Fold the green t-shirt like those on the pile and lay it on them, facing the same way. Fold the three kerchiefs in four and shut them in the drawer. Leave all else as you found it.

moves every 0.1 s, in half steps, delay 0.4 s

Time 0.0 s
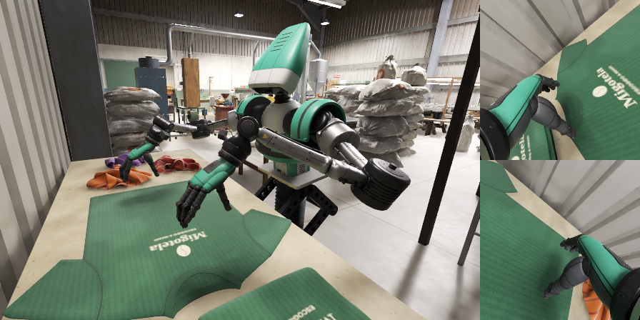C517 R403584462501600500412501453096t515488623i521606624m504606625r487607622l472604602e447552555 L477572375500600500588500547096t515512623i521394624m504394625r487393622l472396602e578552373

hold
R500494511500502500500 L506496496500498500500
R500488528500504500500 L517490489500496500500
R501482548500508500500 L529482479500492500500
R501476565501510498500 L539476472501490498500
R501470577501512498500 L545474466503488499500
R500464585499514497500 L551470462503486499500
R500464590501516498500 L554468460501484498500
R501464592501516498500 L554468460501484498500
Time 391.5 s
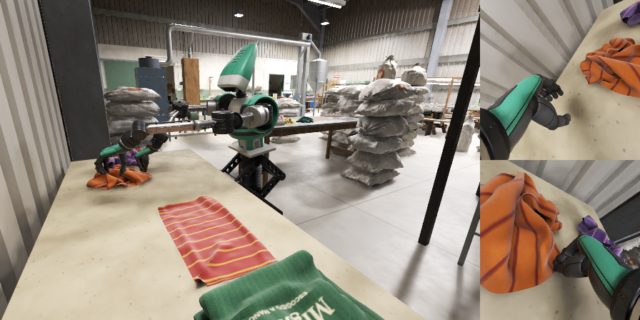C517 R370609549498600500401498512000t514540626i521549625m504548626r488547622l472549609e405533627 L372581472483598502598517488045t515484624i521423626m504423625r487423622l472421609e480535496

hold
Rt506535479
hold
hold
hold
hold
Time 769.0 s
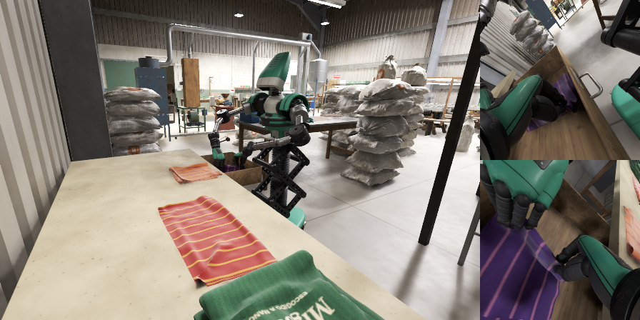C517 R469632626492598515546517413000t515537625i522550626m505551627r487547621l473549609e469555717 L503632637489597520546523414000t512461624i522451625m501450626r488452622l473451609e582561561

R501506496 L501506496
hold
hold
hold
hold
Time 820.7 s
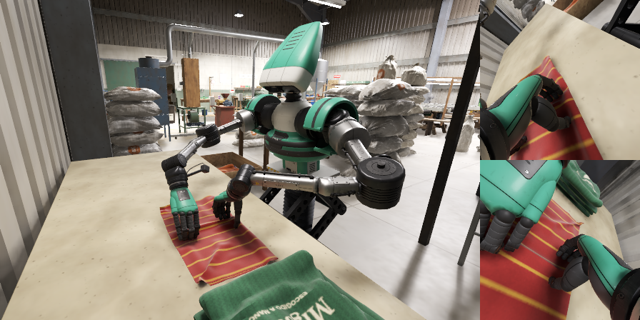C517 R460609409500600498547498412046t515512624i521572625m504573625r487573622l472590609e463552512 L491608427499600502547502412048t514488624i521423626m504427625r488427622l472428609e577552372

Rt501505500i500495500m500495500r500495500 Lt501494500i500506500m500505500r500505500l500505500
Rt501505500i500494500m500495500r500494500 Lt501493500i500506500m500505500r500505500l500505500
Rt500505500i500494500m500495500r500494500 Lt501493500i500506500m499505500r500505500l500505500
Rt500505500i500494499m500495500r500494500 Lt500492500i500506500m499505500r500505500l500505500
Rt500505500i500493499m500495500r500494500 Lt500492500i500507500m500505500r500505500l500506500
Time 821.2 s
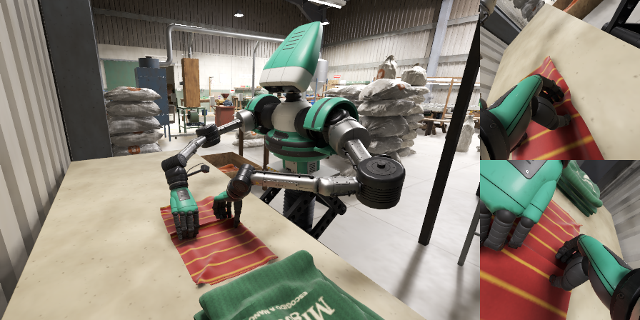C517 R460609409501600498547498412034t515516624i521565626m504565625r487566622l472590609e463552512 L491608427499600501547502412036t514484625i521431626m505434625r488435622l472436609e577552372

R500506500t500505500i500494500m500495500r500494500 Lt501492500i500507500m500505500r500505500l500506500
Rt500505500m500495500r500494500 Lt501491499i500507499m500505500r500505500l500506500
Rt500505500i500495500m500495500r500494500 Lt501490499i500507499m500505500r500505500l500506500
Rt500505500i500494500m500495500r500494500 Li500507500m500505500r500505500
Rt500506500i500494499m500495500r500494499 Lt501493500i500505500m500505500r500505500l501503500
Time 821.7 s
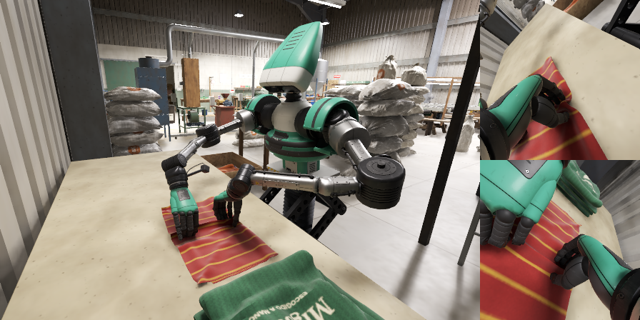C517 R460609409501600498547498412022t515520624i521556625m504557625r487556622l472590609e463552512 L491608427499600501547502412021t514477625i521440626m504442625r488442622l472445609e577552372

Rt500506500i500494499m500494500 Lt500493500i500506499m500506500r500506500
Rt500506500 Lt500493500i500506499m500506500
Rt500507500 L501506498t500492500
Rt501509498i499496498m500497498 Lt501494499i500502499m500501499
Rt502524493i498489495m501493496l501499500 Lt502480494i499508497m501506497
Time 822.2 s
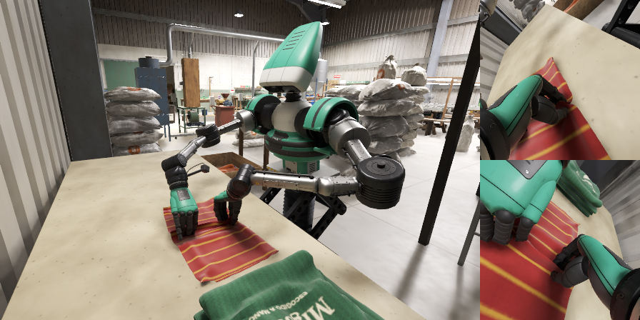C517 R460609409501600498547498412011t515524624i522550625m504550626r487547621l472590609e463552512 L491608427498600502547502412004t515469625i521449626m504449626r488450622l472451610e577552372

Rt504536485i497483491m501490494 Lt504465485i498516492m501510495
Rt505539482i498483490m501490494l500498501 Lt506456477i497522489m502513493
Rl500498501 Lm502512493
hold
Rl501500500
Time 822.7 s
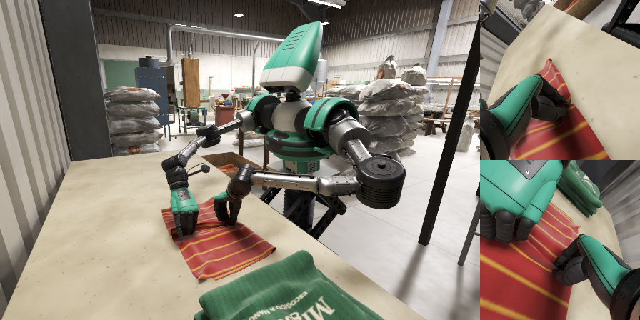C517 R461609409501600497547497412000t515529624i520544623m505545624r488547621l473589609e463552512 L491608427498600502547502412000t514466625i521451625m503452626r487452622l473451610e577552372

hold
Rl500501500
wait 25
R500502500 L502500501
R500494500 L502494501
R498486499 L500486500
R500476500m500490494 L500476500
R500470500 L502472501
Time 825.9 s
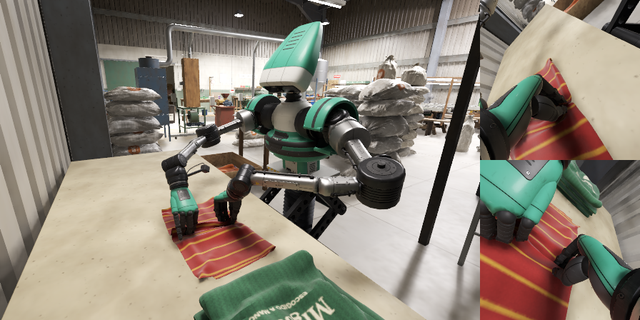C517 R461609409501600497547497412000t515531624i521546624m505546625r488547621l472588610e463552512 L491608427498600502547502412000t514465625i521451625m505452626r487452622l473451610e577552372

R500470500 L501470503
R502470501 L499468502
R502470501 L497468501
R501470498 L499470502e497486497
R501470498 L499470502e497486497
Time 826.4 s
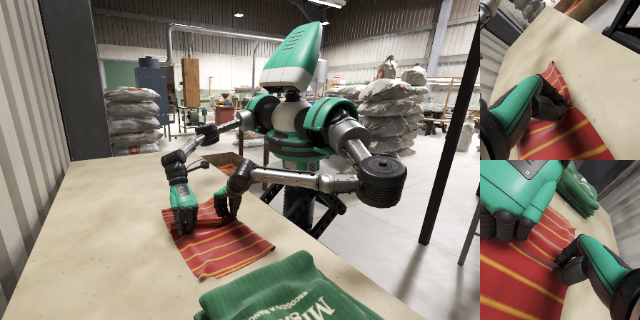C517 R460603409501600497547497412000t515531624i521546624m504546625r488547621l472588610e462550512 L491603427499600502547502412000t514464625i521451625m505452626r488453622l473451610e578550372

R503470499 L500472500e497490497
R502474501 L500476500
R500480500 L499480502
R500484500 L499484502
R500492500 L502492501
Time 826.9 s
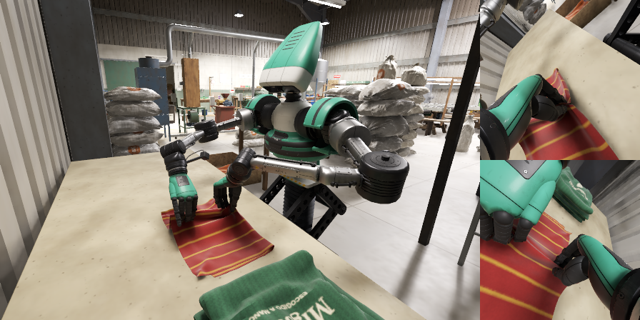C517 R460595409501600497547497412000t515531624i521546624m504546625r488547621l472588610e460546512 L491594427499600502547502412000t514464625i521451625m505452626r488453622l473451610e577547371

hold
L500500500
hold
R502500501
hold
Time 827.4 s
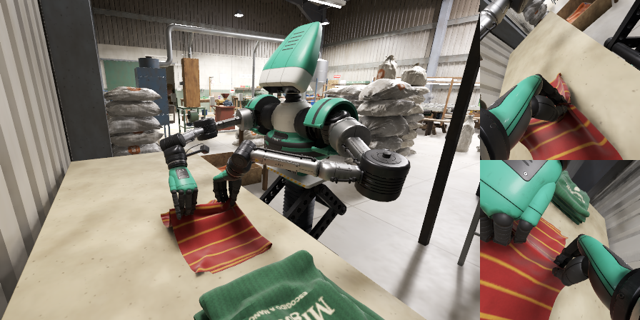C517 R460591409501600497547497412000t515531624i521546624m504546625r488547621l472588610e460545512 L491591427499600502547502412000t514464625i521451625m505452626r488453622l473451610e577546371

R500494500 L500494500
R500486500 L500486500
R500474500 L499474502
R502466501 L499466502
R502460501 L502458501
R500454500 L502454501
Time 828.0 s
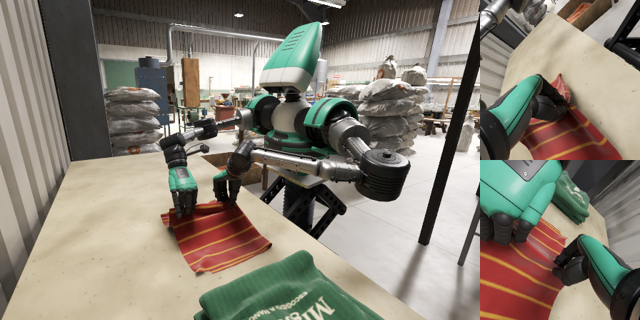C517 R461590409501600498547497412000t515531624i521546624m504546625r488547621l472588610e460544512 L491589427499600502547502412000t514464625i521451625m505452626r488453622l473451610e577546371

R500452500 L500452500
R501450498 L499452502
R503452499 L499452502
R502452501 L499452502
R501452503 L499452502
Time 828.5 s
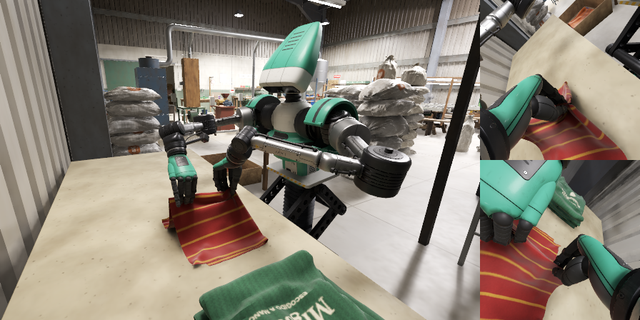C517 R461580409501600497547497412000t515531624i521546624m504546625r488547621l472588610e459540512 L491579427499600502547502412000t514464625i521451625m505452626r488453622l473451610e576544370

R500452500 L499454502e490482498
R500454504499500502500 L499454504501500498500e485482499
R499454508499500504500 L497454507501500496500e478486500
R495454513499500504500 L495456513503500497500e473488503
R494452517496500505500 L491456518503500497500
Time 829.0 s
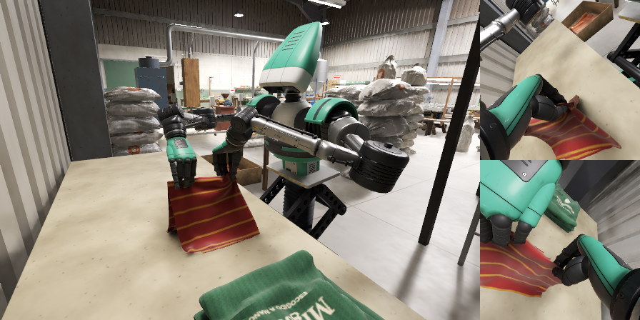C517 R461567409501600497547497412000t515531624i521546624m504546625r488547621l472588610e459534511 L491567428499600502547502412000t514464625i521451625m505452626r488453622l473451610e573541370

R493458519 L490458520501500496500
R492462521499500504500 L493462519501500496500
R494468517499500504500 L494468517
R497474514 L495474513501500498500
R499482508 L496482509
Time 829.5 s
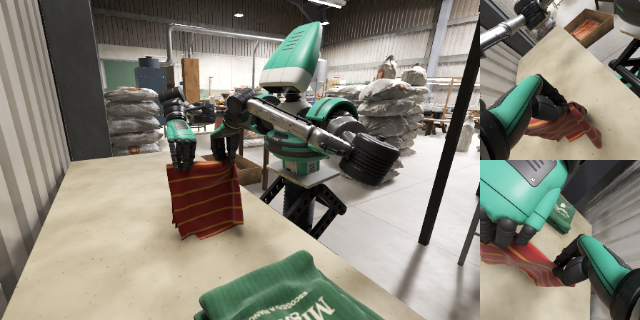C517 R459554412497600495547497412000t515531624i521546624m504546625r488547621l472588610e458527515 L489553431502600504547502412000t514464625i521451625m505452626r488453622l473451610e566536370

R499492504
hold
hold
hold
hold
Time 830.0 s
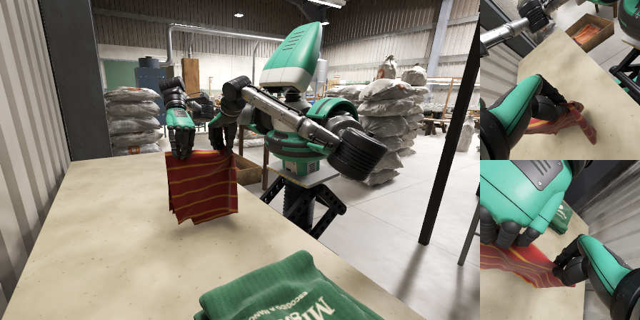C517 R458548415495600494547497412000t515531624i521546624m504546625r488547621l472588610e457525517 L488548435503600504547502412000t514464625i521451625m505452626r488453622l473451610e561534371

R502500501499500502500
hold
hold
R500498500
hold
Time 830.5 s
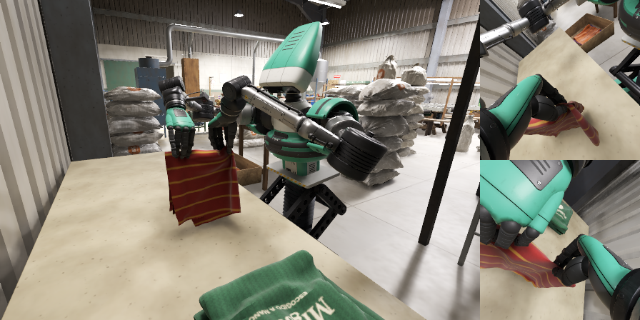C517 R458548415495600494547497412000t515531624i521546624m504546625r488547621l472588610e457525517 L488548434503600504547502412000t514464625i521451625m505452626r488453622l473451610e561534371

hold
hold
hold
hold
hold
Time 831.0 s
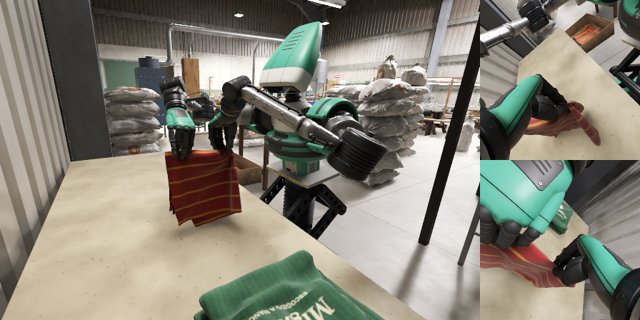C517 R458548415495600494547497412000t515531624i521546624m504546625r488547621l472588610e457525517 L488548434503600504547502412000t514464625i521451625m505452626r488453622l473451610e561534371

hold
hold
hold
hold
hold
hold
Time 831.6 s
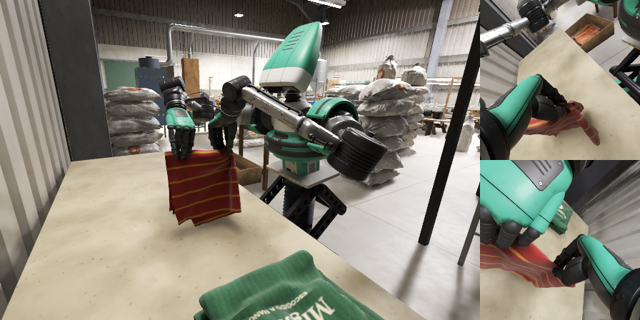C517 R458548415495600494547497412000t515531624i521546624m504546625r488547621l472588610e457525517 L488548434503600504547502412000t514464625i521451625m505452626r488453622l473451610e561534371

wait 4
B499499500
B495496500
B489492500
B483487500
B477482500
B471478500
B466474500
B462471501
